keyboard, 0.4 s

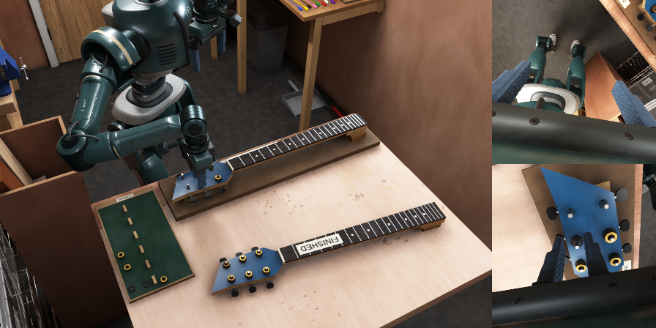R -126 990 903, 0 100 0, -43 0 90, 26. L -104 791 1193, 0 100 0, -55 0 -83, 110. Base. Camera 2036, 0 72 70, 100 0 0

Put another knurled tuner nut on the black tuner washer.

R> a41 r7 s45 q14 z3
